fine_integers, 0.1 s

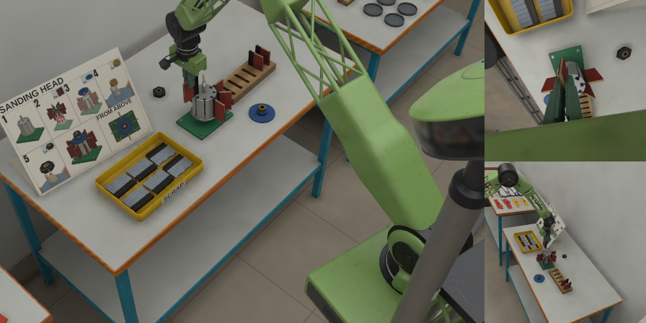R 949 79 193, 0 0 -100, 96 27 -1, 5. Base. Camera -320 775 1506, 53 -38 -76, -56 -83 3
94929,7853,19252,-18912,-25066,97,461,0,0,0

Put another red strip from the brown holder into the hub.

94858,7881,18392,-18959,-24999,-17,0,10,-12,2
